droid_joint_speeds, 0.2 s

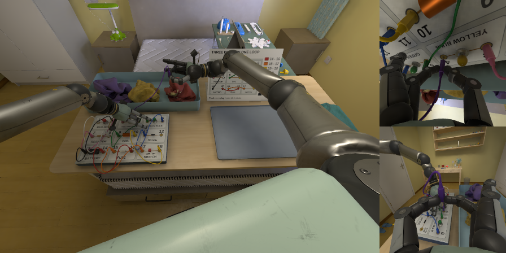R joints 65 35 -63 52 -51 63 122, 688 -115 286, 7 100 1, 100 -7 0, 5, tips 0 -13 129, 23 87 142, 0 9 131, -23 82 143. L joints 84 29 -107 73 -41 7 -1, 689 93 72, 26 -41 -87, 75 65 -9, 4, tips 0 10 144, 23 -78 145, 0 -12 146, -23 -86 142. Torso joints 768. Base. Head -19 54. Camera 126 -24 685, 55 -19 -81, -32 -95 0

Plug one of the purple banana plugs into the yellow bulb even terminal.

[0.01, -0.01, -0.02, -0.02, 0.00, 0.01, 0.00, 1.00, 0.000, 0.000, 0.000, 0.000, 0.000, 0.000, 0.000, 0.000, 0.000, 0.000, 0.000, 0.000, -0.02, -0.01, -0.01, -0.04, 0.02, 0.01, -0.02, 1.00, 0.000, 0.000, 0.000, 0.000, 0.000, 0.000, 0.000, 0.000, 0.000, 0.000, 0.000, 0.000, 0.000, 0.000, 0.000, 0.00, 0.00, 0.00]
